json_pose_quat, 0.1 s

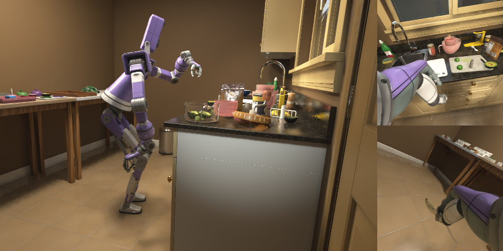R 46 -372 470, -20 -11 -97, -90 -37 23, 0, tips 15 40 124, 21 50 126, 4 49 125, -13 46 121. L 490 109 1112, -5 -42 -91, -99 12 0, 15, tips 15 -26 124, 15 -68 125, 6 -43 74, -10 -40 66. Base. Camera 417 -1944 1099, 1 98 -19, 100 -1 4
{"right": {"position": [0.046, -0.372, 0.470], "rotation": [0.102, 0.825, -0.553, -0.053], "gripper": 0.000, "thumb": [0.015, 0.040, 0.124], "index": [0.021, 0.050, 0.126], "middle": [0.004, 0.049, 0.125], "ring": [-0.013, 0.046, 0.121]}, "left": {"position": [0.490, 0.109, 1.112], "rotation": [0.162, 0.647, -0.732, 0.143], "gripper": 0.015, "thumb": [0.015, -0.026, 0.124], "index": [0.015, -0.068, 0.125], "middle": [0.006, -0.043, 0.074], "ring": [-0.010, -0.040, 0.066]}, "base": [0.000, 0.000, 0.000]}

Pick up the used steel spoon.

{"right": {"position": [0.058, -0.401, 0.498], "rotation": [0.082, 0.851, -0.512, -0.085], "thumb": [0.016, 0.048, 0.121], "index": [0.020, 0.045, 0.123], "middle": [0.005, 0.047, 0.125]}, "left": {"position": [0.489, 0.109, 1.111], "rotation": [0.160, 0.646, -0.732, 0.145], "middle": [0.006, -0.043, 0.075]}}
